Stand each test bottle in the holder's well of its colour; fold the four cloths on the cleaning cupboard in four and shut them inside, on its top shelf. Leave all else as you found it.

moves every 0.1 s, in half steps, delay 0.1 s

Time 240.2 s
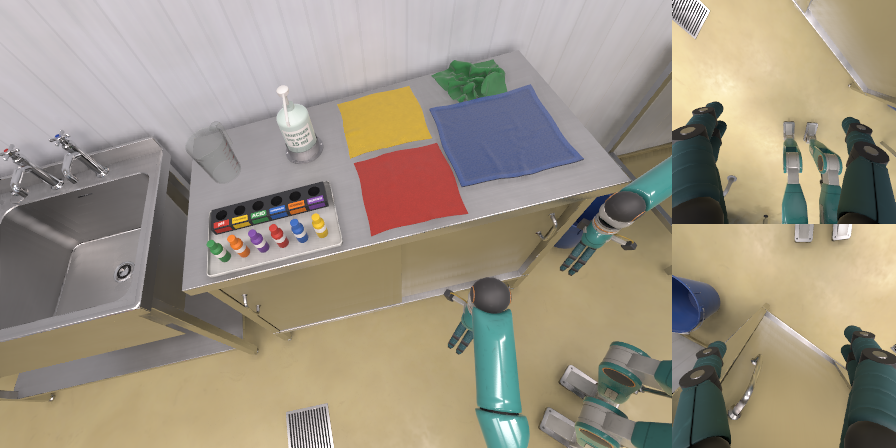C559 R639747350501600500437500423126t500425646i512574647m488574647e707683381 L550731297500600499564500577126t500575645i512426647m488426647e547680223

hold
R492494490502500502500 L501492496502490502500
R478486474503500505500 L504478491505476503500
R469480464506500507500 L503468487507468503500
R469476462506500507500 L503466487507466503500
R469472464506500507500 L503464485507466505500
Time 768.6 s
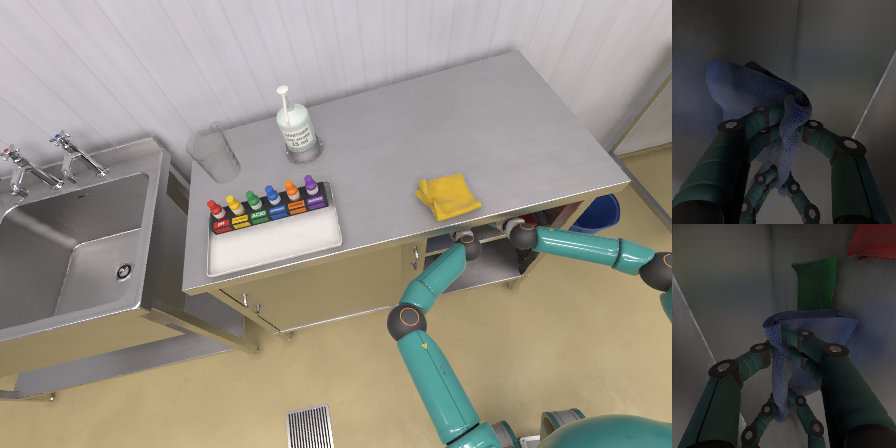C559 R581748405475543587507590458001t500487646i512503646m488508647e660713318 L554748401495543590493410542006t500518646i512494647m488495647e508706293

R494498536504500501500 L492498537m500522488
R497500523i500482490 L495498522
hold
L498500500502500502500
hold
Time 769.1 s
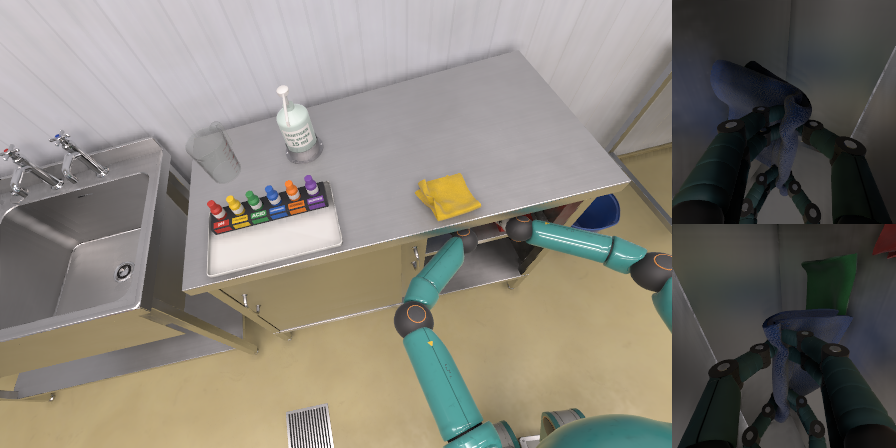C559 R579747411474541588507591460001t500487646i512503646m488508647e656713318 L553747407495541591493409540006t500518646i512494647m488496647e512706295

hold
hold
hold
hold
hold
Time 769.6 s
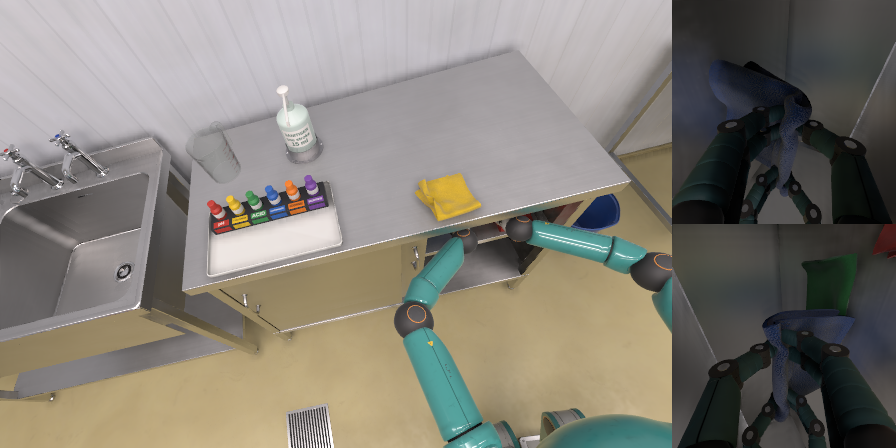C559 R579747411474541588507591460001t500487646i512503646m488508647e656713318 L553747407495540592493408540006t500518646i512494647m488496647e512707295

hold
hold
hold
hold
hold
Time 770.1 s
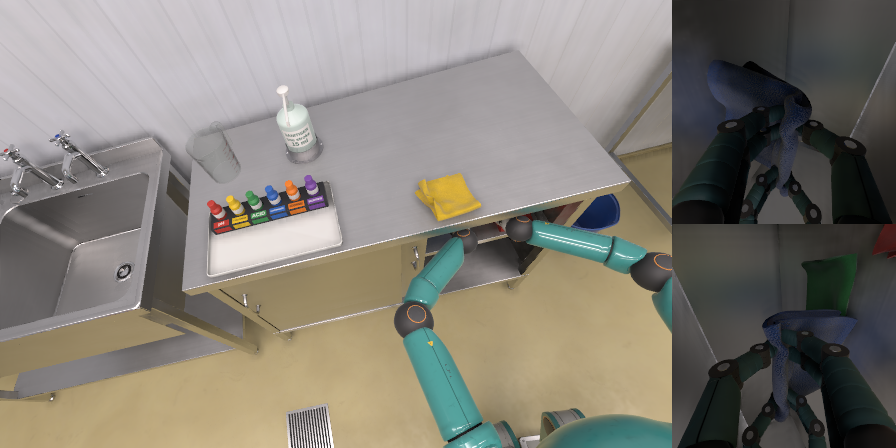C559 R579747411474541588507591460001t500487646i512503646m488508647e656713318 L553747407495540592493408540006t500518646i512494647m488496647e512707295

hold
hold
hold
hold
hold
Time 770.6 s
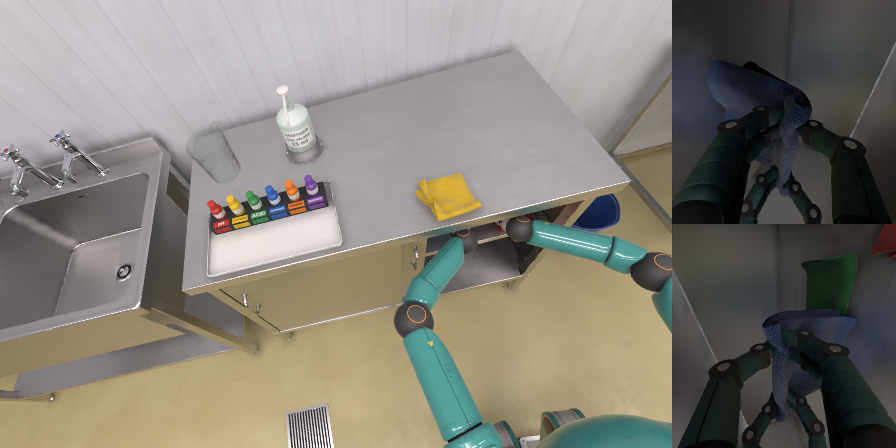C559 R579747411474541588507591460001t500487646i512503646m488508647e656713318 L553747407495540592493408540006t500518646i512494647m488496647e512707295

hold
hold
hold
hold
hold
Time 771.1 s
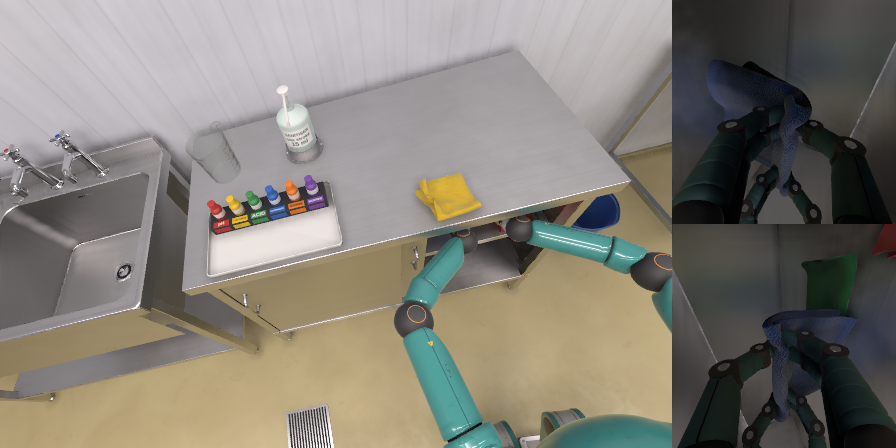C559 R579747411474541588507591460001t500487646i512503646m488508647e656713318 L553747407495540592493408540006t500518646i512494647m488496647e512707295

hold
hold
hold
R502512508504500501500 L497514505504498499500
R501524512508500500500 L496524511506498499500
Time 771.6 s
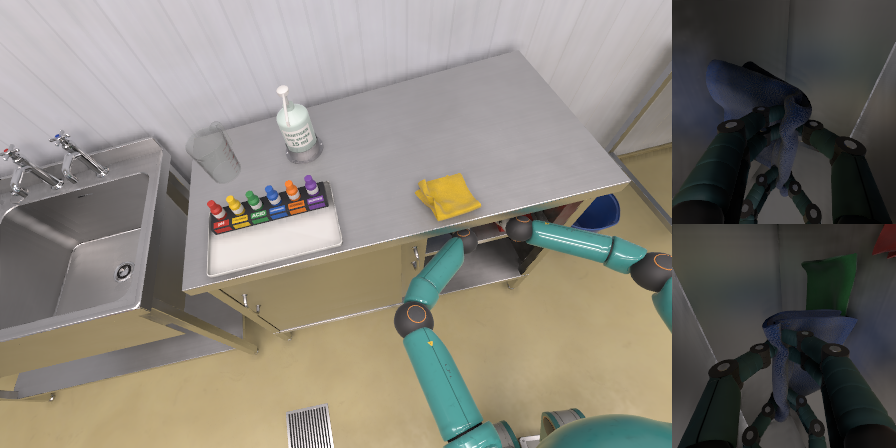C559 R579747411474540588507591460001t500487646i512503646m488508647e656713318 L553747407495540592493408539006t500518646i512494647m488496647e512707295

R501528506 L499526504e509510502
R503520493 L500518492e503490503
R506514480 L502514479e492480500
R506514472 L504512471e487478499
R508516470498502500500 L503514467498500500500e485484497
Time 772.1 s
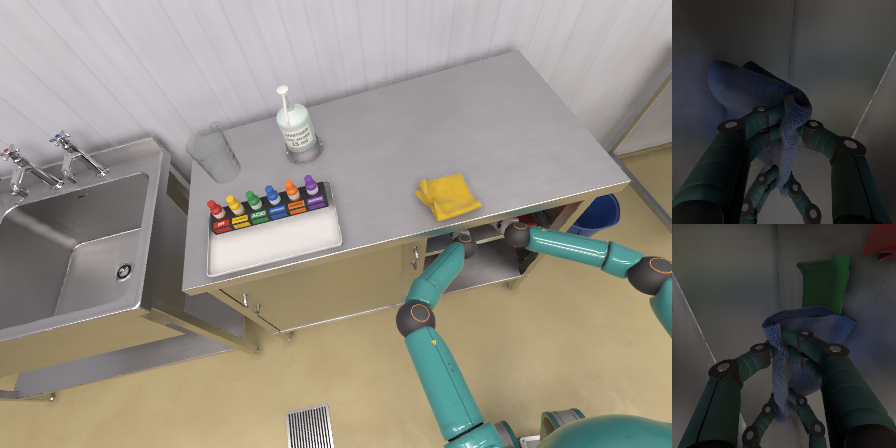C559 R580753410474538589507593463001t500487646i512503646m488508647e656717317 L554753405495538592493407537006t500518646i512494647m488496647e513707295

R508512470496502501500 L503512469496500499500
R508514470494500499500 L504514471494500499500
R506516472493500497500 L504514472494500499500
R507516474493500497500 L504516472494498499500
R507516474492500500500 L502516473493498497500
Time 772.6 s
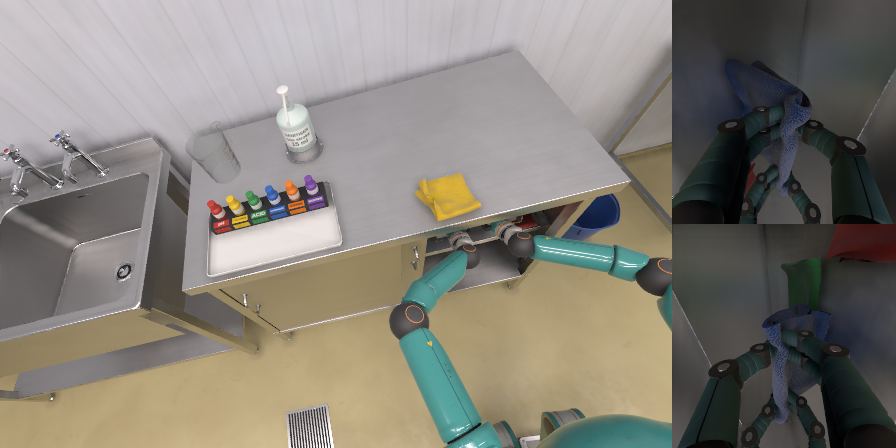C559 R581756402475542587508591459001t500487646i512503646m488508647e661718317 L555756397495542591492409541006t500518646i512494647m488496647e509705294

R507516476492500500500 L503516475491500498500
R505518476491500498500 L503516477491500498500
R505520476491502498500 L503518477491500498500e496492499
R505520478489502498500 L503520477489500498500
R505520478489500498500 L503518477489500498500
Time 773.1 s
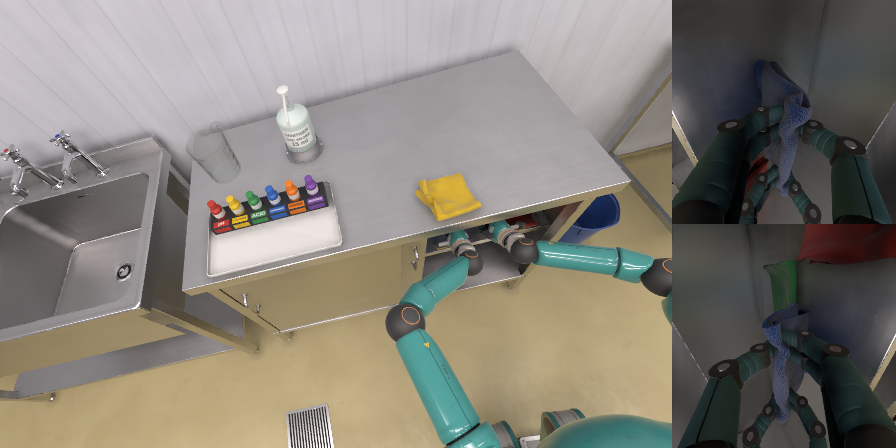C559 R582761395475549584509587452001t500487646i512503646m488508647e664719316 L556761391495549587491413548006t500518646i512494647m488495647e507704293

R505520478489500498500 L503520477489500498500
R505522476489500498500 L504520479491500498500
R505520478489500498500 L504520479491500498500
R505520478489500498500 L503520477489500498500
R505520478489500498500 L503518477487500499500
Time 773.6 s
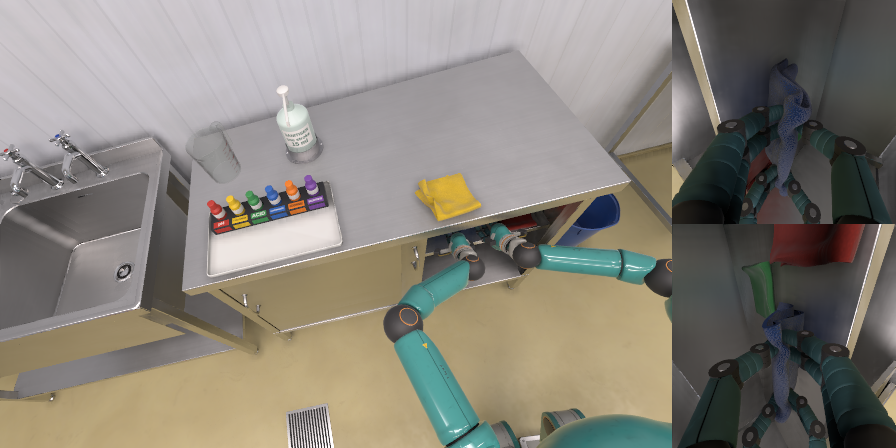C559 R583766389476557579510582444001t500488646i512504646m488509647e666719316 L557766384496557582490418556006t500517646i512494647m488495647e506704292

R505520478489500498500 L503518477489500498500
R505520478489502498500 L504518479489500498500
R505520478489502498500 L504520479489500496500
R504520481489500498500 L504518481489498496500
R504512489 L503512487
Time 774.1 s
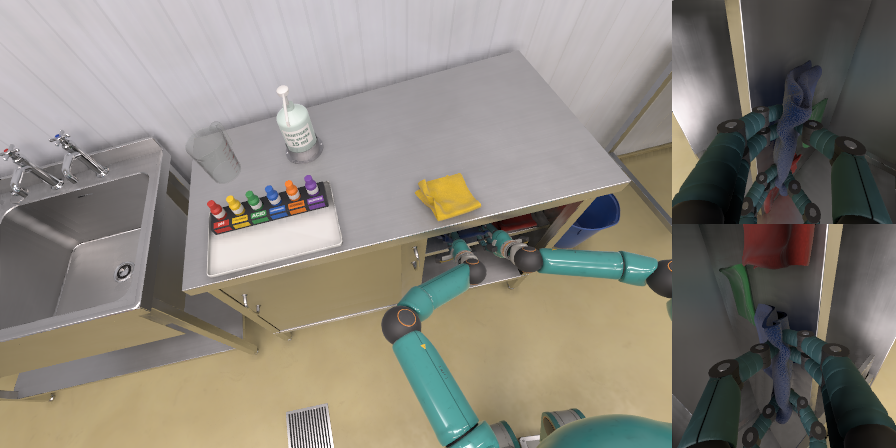C559 R584772383477564573511576436001t500488646i512504646m488509648e667720316 L558772378498565576488424564006t500517645i512494647m488495647e505704292

R501506496498500498500 L501504496498500500500
hold
R500500500
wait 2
R502496491498500500500t500527485m500477488 L501494494
R503492485t500517490i500491494m500487492 L501490487t500481491i500512492m500512492e493486497
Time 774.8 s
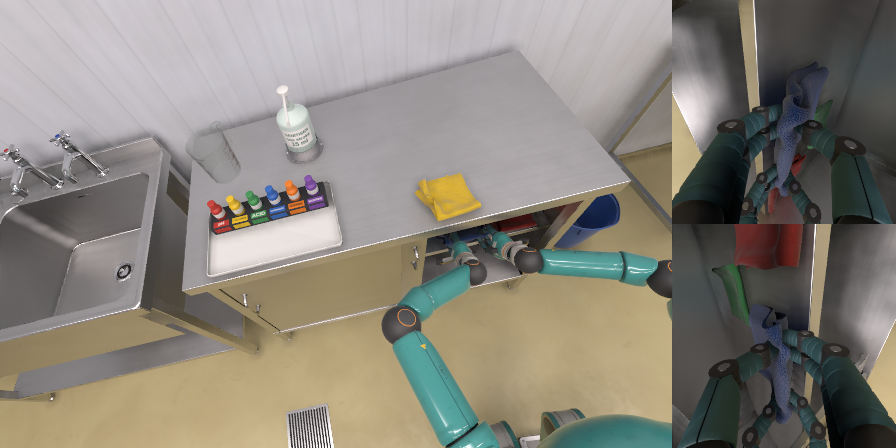C559 R585773382477566572512575435001t500488646i512504646m488509648e667720316 L558773377497566575488426566006t500517645i512493647m488495647e505704292

R502492489498500500500t500498497i500510499m500505497 L502490489t500498498i500493498m500493498
Rt500485500i500520501m500517499 L499496496500500500500t500511500i500481499m500482499
Rt500482501i500524501m500519500 Lt500514501i500480500m500479500
Rt500482501i500519501m500518500 Lt500514501i500481500m500480500
Rt500493500i500509500m500508500 Lt500506500i500492500m500490500
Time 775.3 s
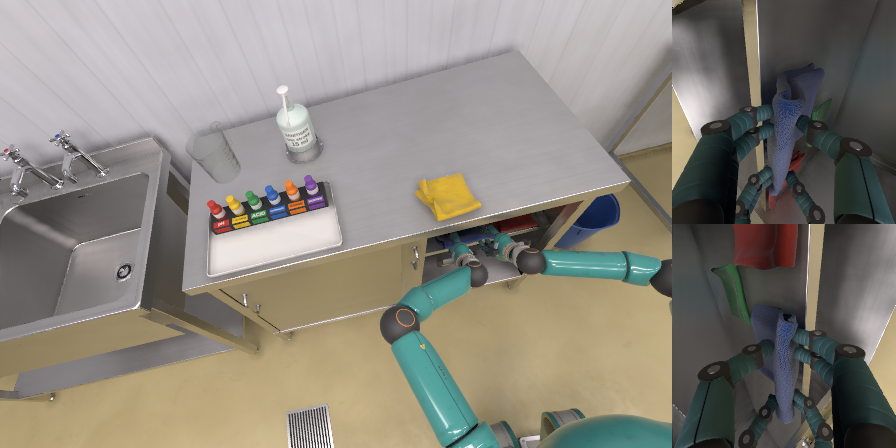C559 R585772380477567571512574434027t500477645i512520646m488522646e668719316 L558771375497566575488425566028t500524645i512479647m488480647e504702291

Rt500499500m500501500 Lt500501500i500498500m500498500
Li500502500
Ri500499500 L502500500
Lt500499500
hold
R500500498 L502500498
R503502485 L503502485
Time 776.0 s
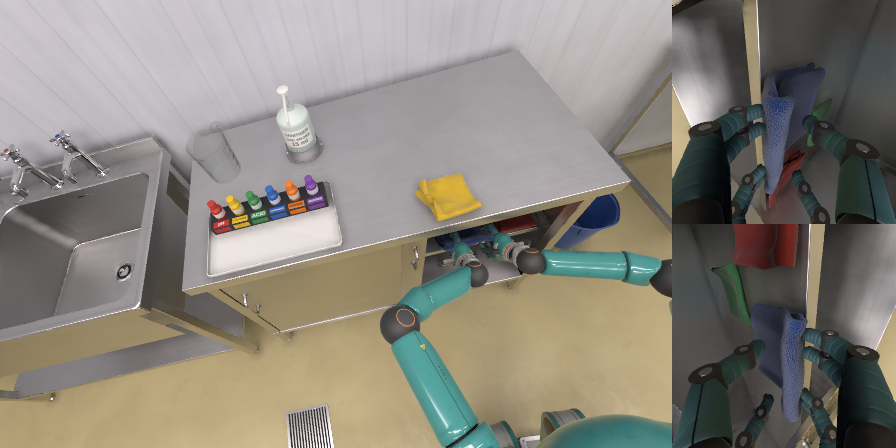C559 R585772380477567571512574434040t500471645i512528646m488528646e668719316 L559771375497566575488425566041t500529645i512472647m488472647e504703291

R506502470e512496499 L504504472
R507502466 L505504468498502500500
R505500468498500500500 L507502468
R506502472 L506500470
R505500474 L505500474498500500500
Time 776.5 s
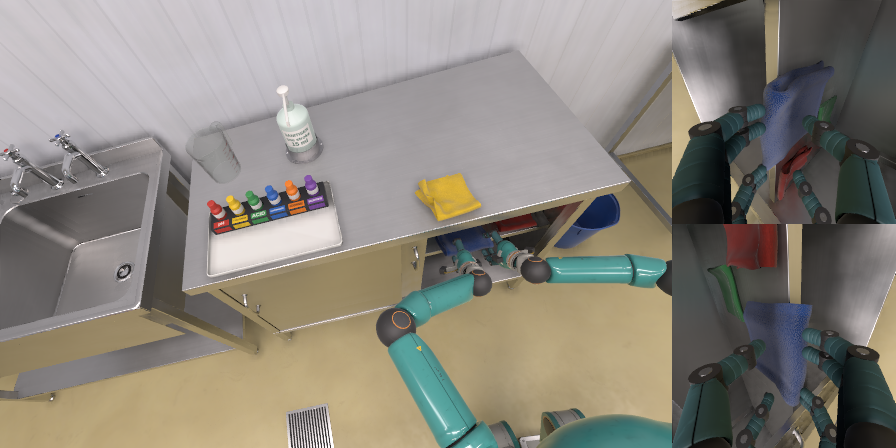C559 R586772372477567570511574433040t500471645i512528646m488528646e671719315 L560772368498567574489426566041t500529645i512472647m488472647e501703290

R503498477498500498500 L503498477
R504494479496500499500 L505494478496500499500e496488499
R502482481496500499500 L504484483e496478499
R503474485496500499500 L503472485496500499500
R500470492496500499500 L500470492494500499500
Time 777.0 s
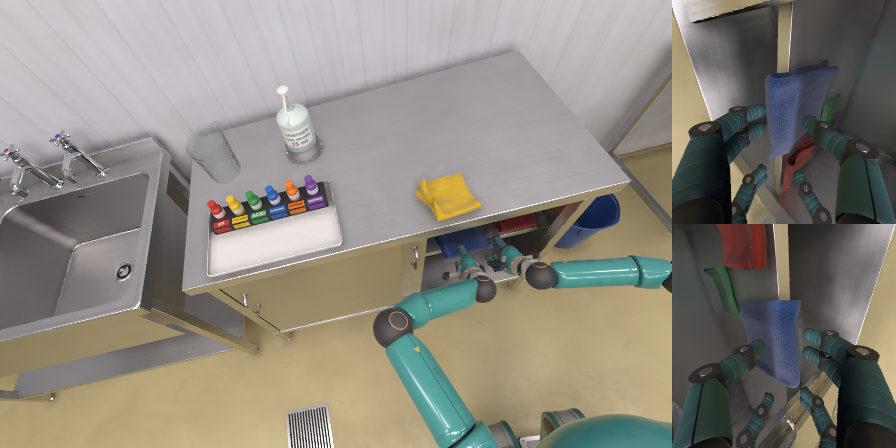C559 R587770366477569568512572431040t500471645i512528646m488528646e673718315 L561770362498569573489428568041t500529645i512472647m488472647e500701289

R500472500496500499500 L500472500
R497472507496500499500 L499472506496500499500
R498472511 L498474511
R498472517496500501500 L498472519498500498500
R496474521 L496474521
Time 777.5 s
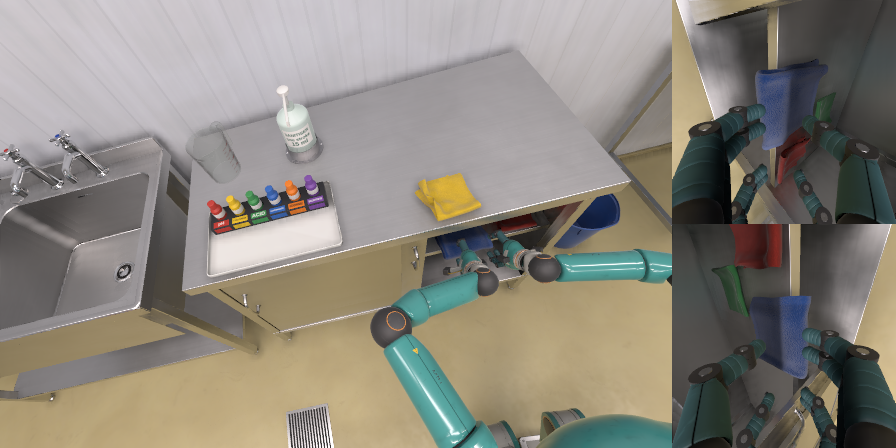C559 R587762367478572566512569429040t500471645i512528646m488528646e673713316 L561762363499572570488431571041t500529645i512472647m488472647e499695289

R497484515 L497484513498500500500
R499494504500500498500 L499494504
R500500500
R500500500500500500500
R504500499 L501502504t500496500i500504500m500505500
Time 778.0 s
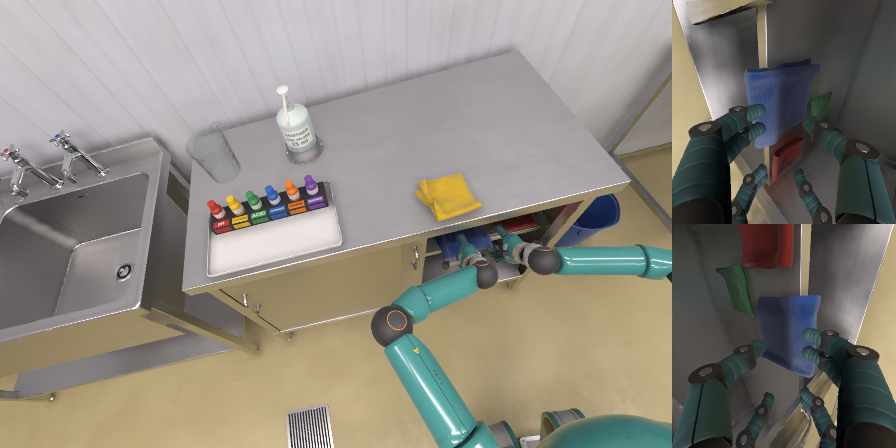C559 R587759369478573565513568428040t500471645i512528646m488528646e672711317 L561759365499572569488431572041t500529645i512472647m488472647e499693289

R526496496 L505506515500496500500t500495500i500505500
R550492495502500502500 L508512529498492502500t500495500i500505500m500505500
R560490495504500501500 L512514536499492504500t500495500i500505500m500505500e542506522
R558490493 L514514538499494504500t500494499i500504499m500505499
R552490495502500500500 L515514540500492502500t500498500i500502500m500502500
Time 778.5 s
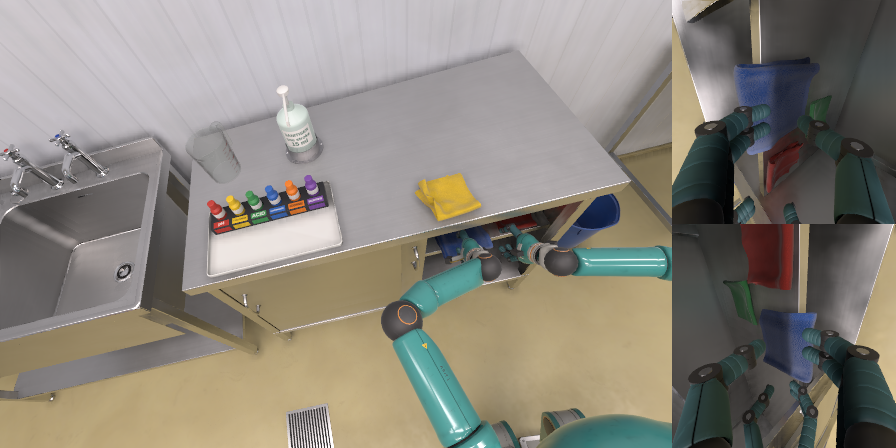C559 R597757368478571566512570429040t500471645i512528646m488528646e681709314 L563761372494573568486432572028t500523645i512478647m488478647e505695292

R549492497502500502500 L515516542498492502500t500495499i500504499m500504499
R543494501504500501500 L516516544498492502500t500498500i500502500m500503500
R541494499 L518516543498492502500t500496500i500509500m500505500
R537494500504500501500 L521518547497492503500t500497501i500503501
R535496502504500501500 L523516548497492503500t500496500i500504500m500504500
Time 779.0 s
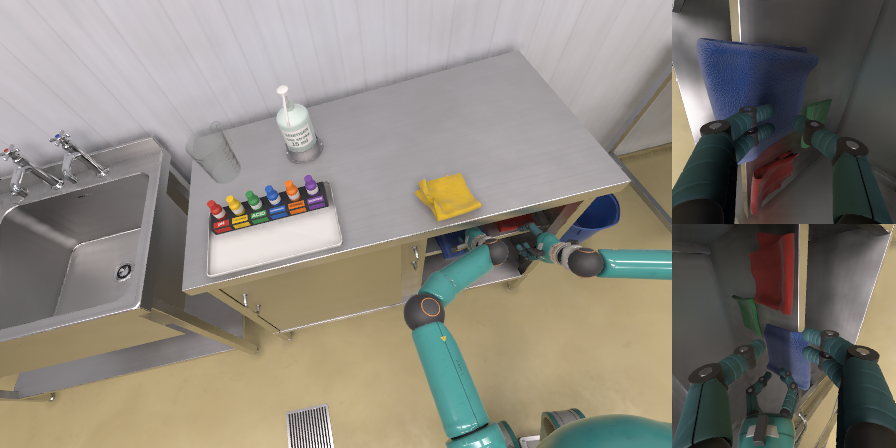C559 R609755368477569568512572431040t500471645i512528646m488528646e693706309 L567766383487574566482433572017t500518645i512484646m488483646e518699297

R531500503504500501500 L525518550497492503500t500496500i500504500m500505500
R525498503504500501500 L522516546497492503500t500498500i500502500m500501500
R515498501 L513510530t500490496i500508497m500507497
Lt500498500i500502500m500502500
R500500500 Lt500495498i500504499m500504499
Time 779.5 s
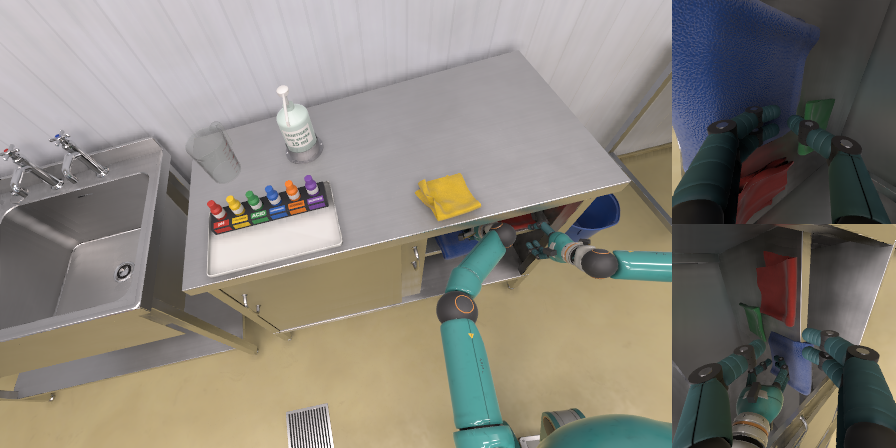C559 R616754368477567571511574434040t500471645i512528646m488528646e700705305 L572770393482576563479435573004t500510644i512490645m488489645e538706299

Lt500492496i500507497m500508497
Lt500500501i500501500m500500501
L500500500t500498500i500502500m500502500
Lt500507504i500495503m500495503
Lt500505502i500496502
Lm500497501
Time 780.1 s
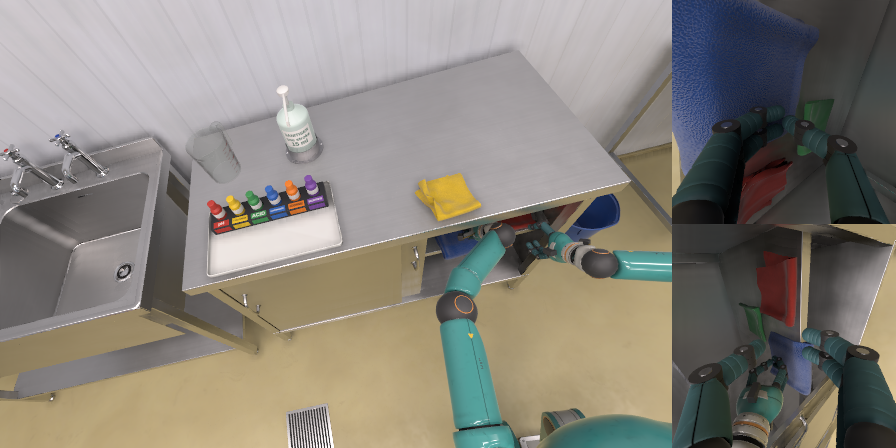C559 R616754368477567571511574434040t500471645i512528646m488528646e700705305 L572770393482575563479434573000t500507644i512492645m488492645e538706299

L500508500
L500514498
L500518498
L500518498
L500518498
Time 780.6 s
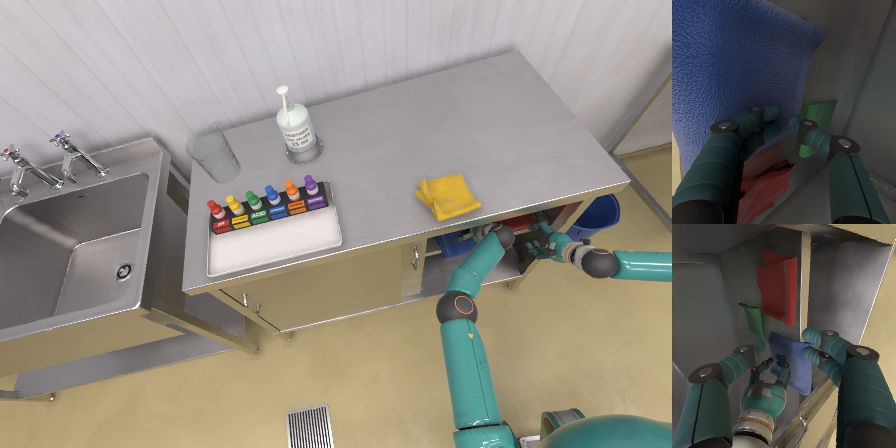C559 R616754368477567571511574434040t500471645i512528646m488528646e700705305 L572772393482575563479434573006t500512645i512489647m488489647e538707299

L500516498
L500510498
hold
hold
Lm500498501
Li500498500
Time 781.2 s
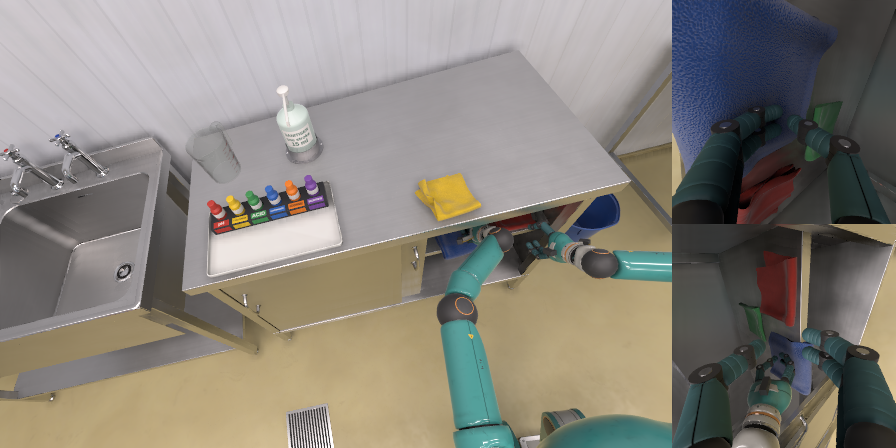C559 R616754368477567571511574434040t500471645i512528646m488528646e700705305 L572775393482575563479434573005t500512645i512490646m488490646e538709299

hold
L500504500
Li500497501
Lm500497501
hold
Li500496501
L498502500i500496502
L489502505m500496501
L479502509
L472504510
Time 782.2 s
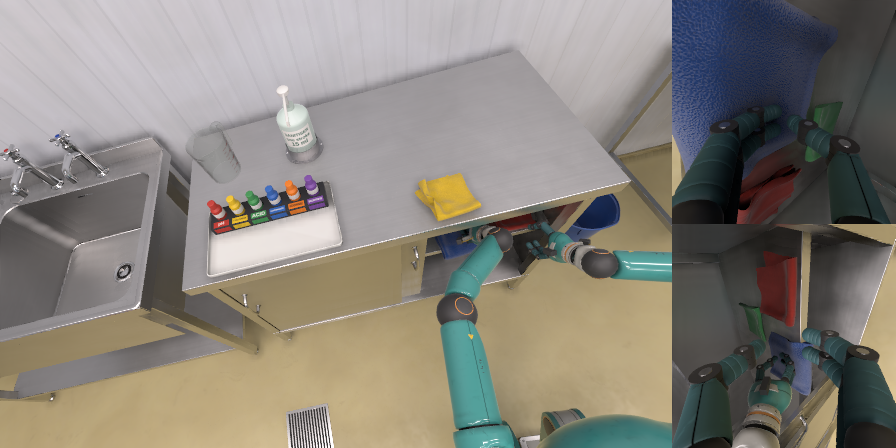C559 R616754368477567571511574434040t500471645i512528646m488528646e700705305 L571775393482576563479434573006t500512645i512489647m488489647e538709299

L472504510
L472504510
L474504510
L472502510
L472502510m500498501
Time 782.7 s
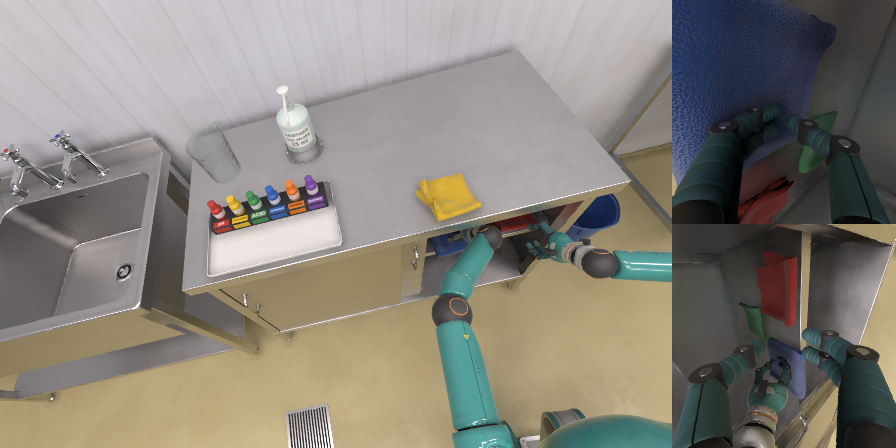C559 R616754368477567571511574434040t500471645i512528646m488528646e700705305 L565775395482576563479435573006t500512645i512488647m488489647e535710299

L472504510i500498500
L474504510
L472502510
L471502508
L471502508i500498501
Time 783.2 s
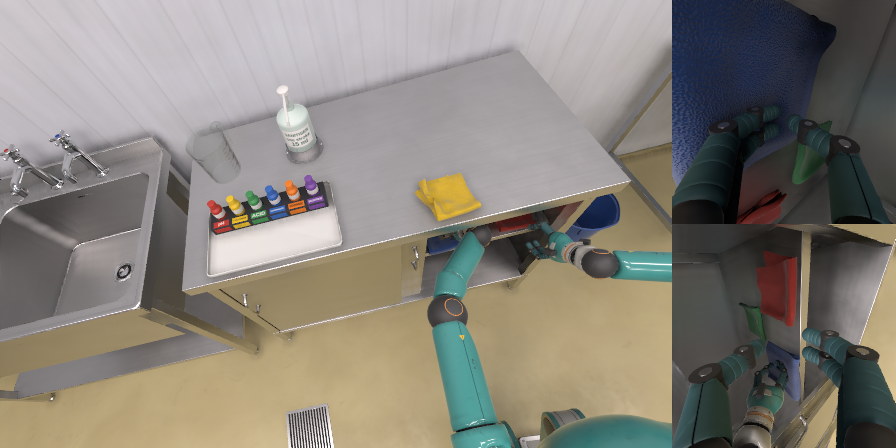C559 R616754368477567571511574434040t500471645i512528646m488528646e700705305 L558775398482576563479435573006t500512645i512489646m488489647e533710299

L471502508
L471504508m500499500
L471504508
L471502508
L471502508
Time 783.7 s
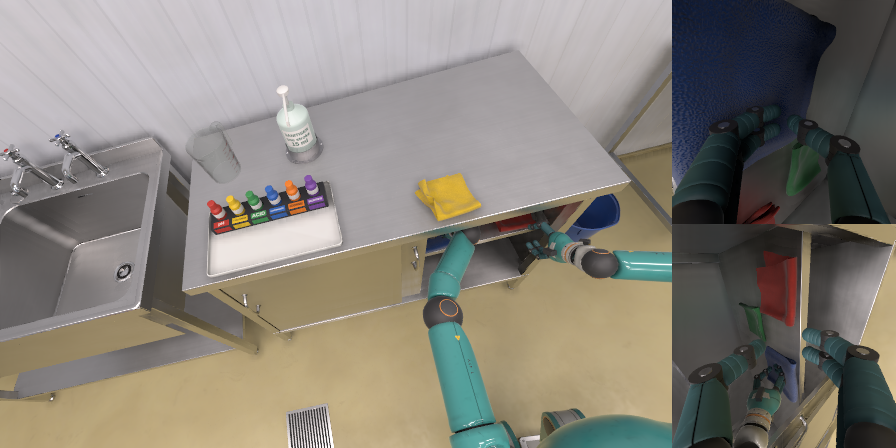C559 R616754368477567571511574434040t500471645i512528646m488528646e700705305 L551775400482576563479435573006t500512645i512489647m488489647e530710298

L471504506i500499501
L473502506
L471502508
L471502508m500498501
L471502508
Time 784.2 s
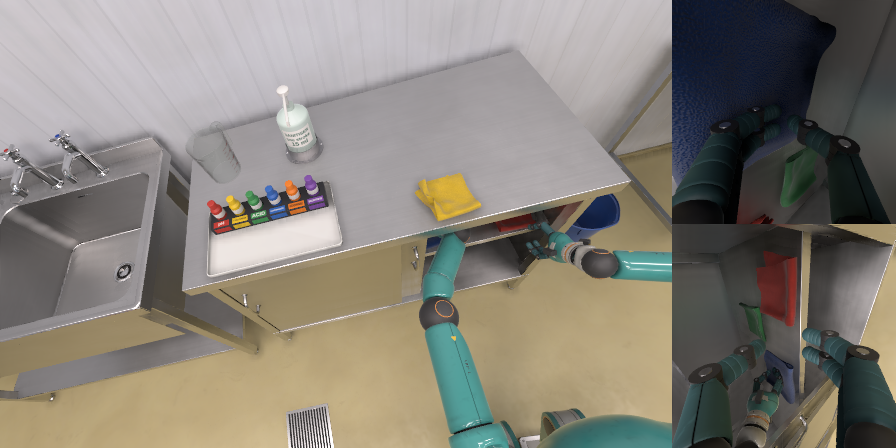C559 R616754368477567571511574434040t500471645i512528646m488528646e700705305 L544775402482576563479435573006t500512645i512489647m488489646e528711298

L473502508i500498500
L483504506
hold
L498502500
hold
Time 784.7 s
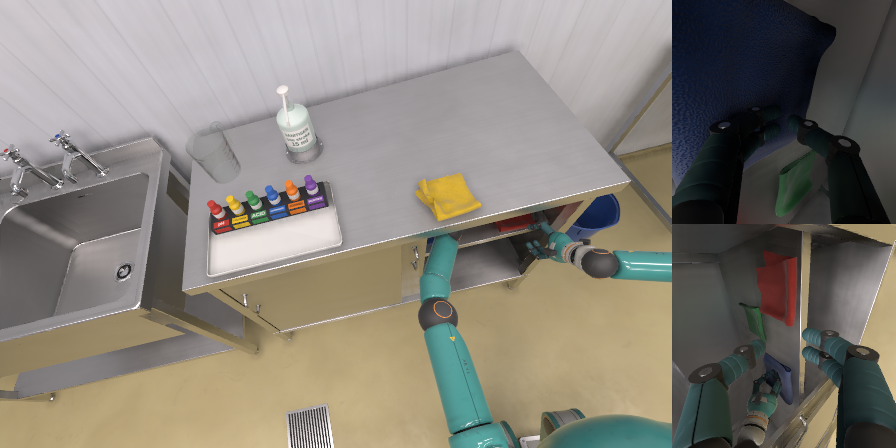C559 R616754368477567571511574434040t500471645i512528646m488528646e700705305 L539775403482576563479435573006t500512645i512489646m488489647e527712298

hold
R496514519499510496500t500504500i500496500m500496500 L503486497505500503500
R494528538499518494500t500509500i500491500m500491500 L508470492507502505500
R494532548497518495500t500512500i500488500m500488500 L514472489507504503500
R499528549497514495500t500512500i500488500m500488500 L523480485506504501500i500501500m500501500
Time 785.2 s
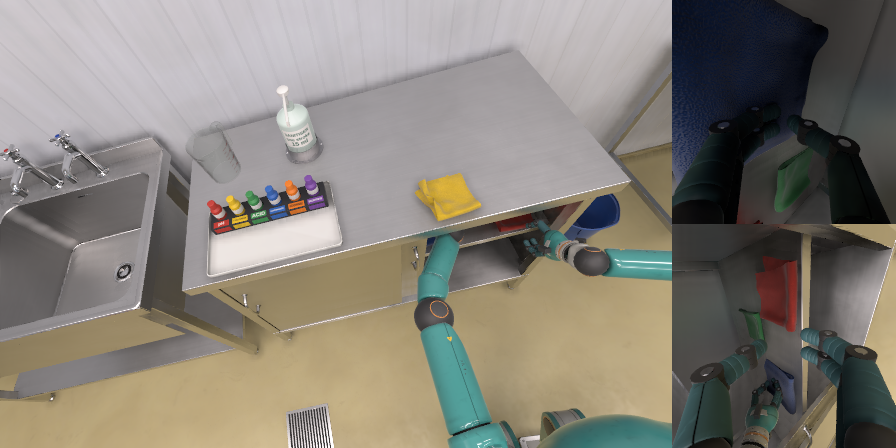C559 R615757372483568572508573433033t500474645i512525646m488525646e696708308 L540772403481574565481432571007t500512645i512488647m488488647e524709297

R499526551497512497500t500503500i500499500m500498500e459506519 L532490479504506501500
R499524551497512497500t500507497i500494498m500494498e461506517 L540492475504506501500
R499522551495512497500t500503500i500497500m500497500 L541494474504506501500
R501522551495512497500t500506498i500495499m500495499 L541492473504506501500
R501520551497510497500t500513494i500490496m500490496 L536492469502508502500
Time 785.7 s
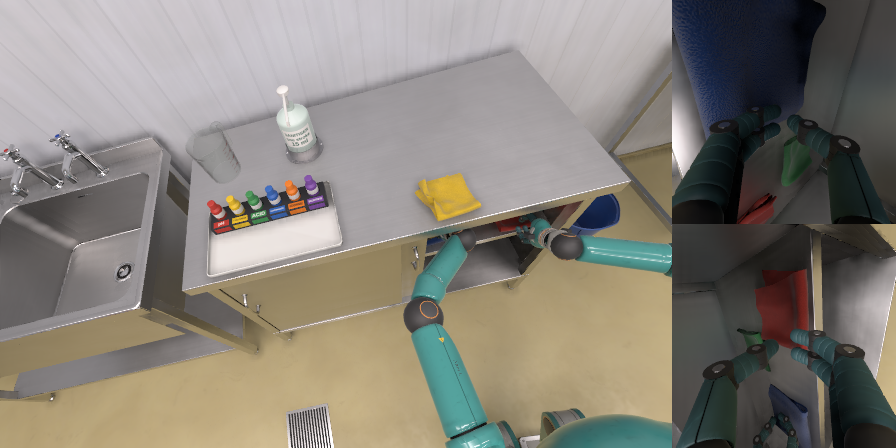C559 R615765386494571570503570429010t500486644i512514646m488514646e685711313 L549769397484570570485429568006t500512645i512489647m488489647e518705296

R501518551496508499500t500501501i500498501m500498501 L531490464500512500500
R501516553496506499500t500502500i500498500m500498500 L523488458500516500500
R501514551496506499500t500507498i500494498m500494498 L518486451500518500500
R501512553496506499500t500499501i500499500m500499500 L514484444498516500500e455474483
R503510551496506499500t500494503i500503502m500503502 L510484444498516500500e457474481
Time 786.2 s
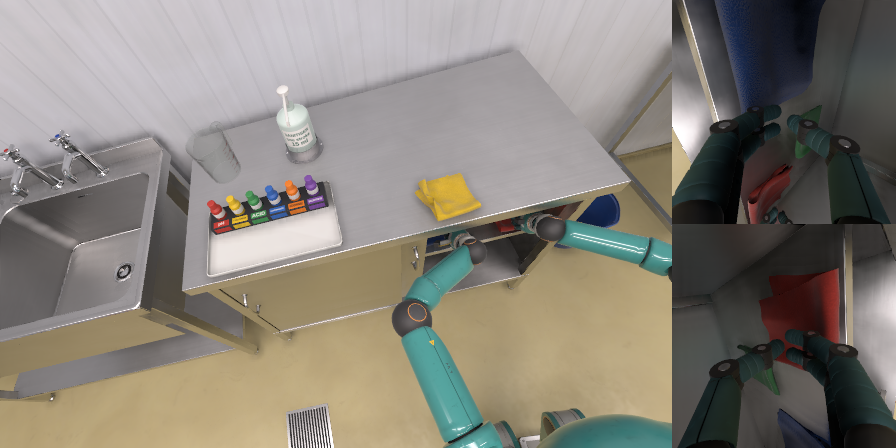C559 R616770400501574567498567426000t500494643i512508645m488508645e674713316 L556766386492569572494428569006t500512645i512489647m488489647e510702294

R503506530 L504490464e473488488
L501496487e489496494
Le500498500
hold
R500500500
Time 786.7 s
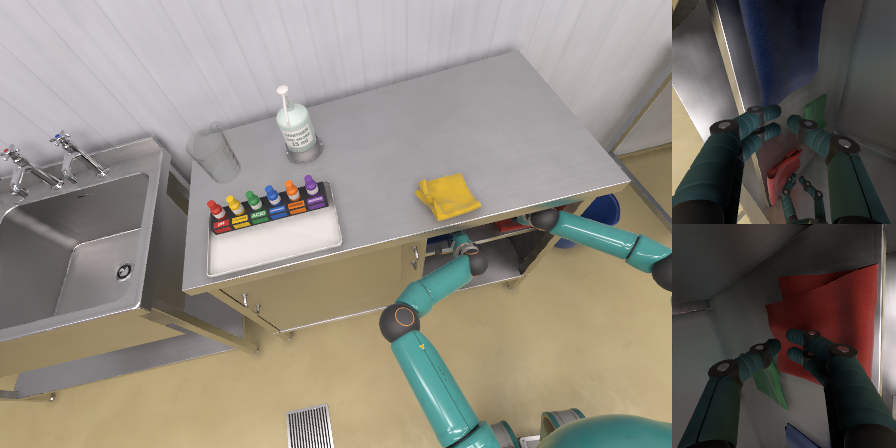C559 R617771407503575566497566425006t500488645i512511647m488511647e668714317 L558763378497569572499428569006t500512645i512489647m488489647e504698292

hold
hold
hold
R500508500
R500516500
R500520500
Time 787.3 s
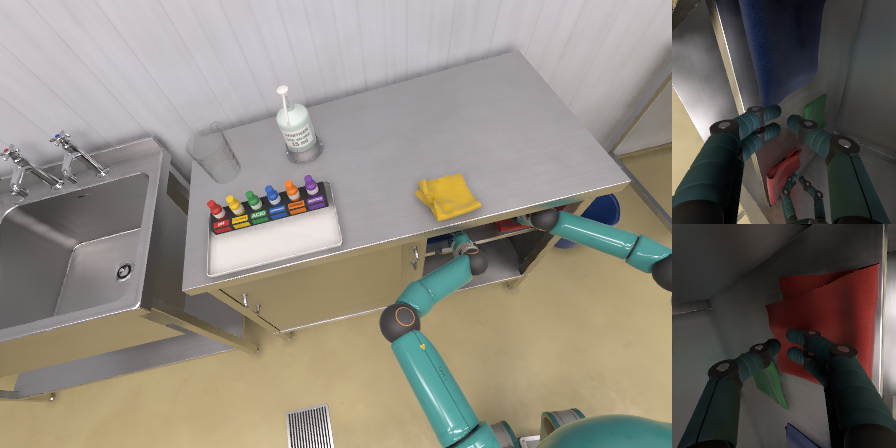C559 R616772407503575566497566425006t500488645i512511647m488511647e667714317 L558763378497570572499428570006t500512645i512489647m488489647e504698292

R500518500
R500518500
R500516500
R500510500
hold
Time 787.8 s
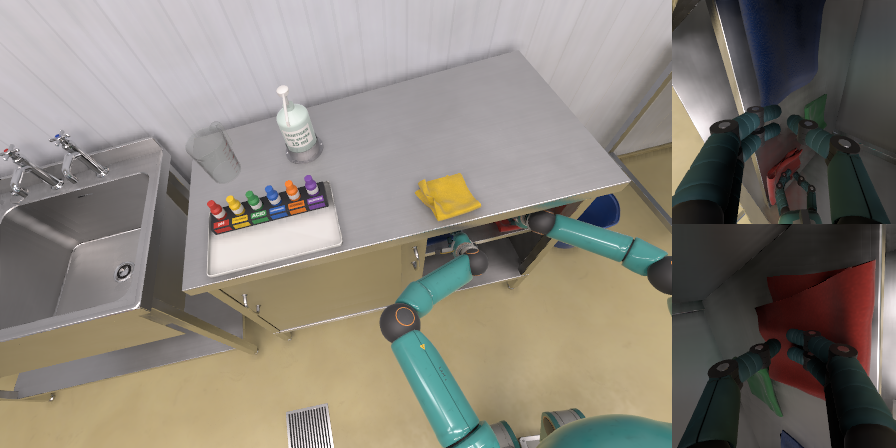C559 R616777407503575566497566425006t500488645i512511647m488511647e666717317 L558763378497570572499428570006t500512645i512489647m488489647e504698292

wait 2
R500502500
hold
R500502500
R500504500
hold
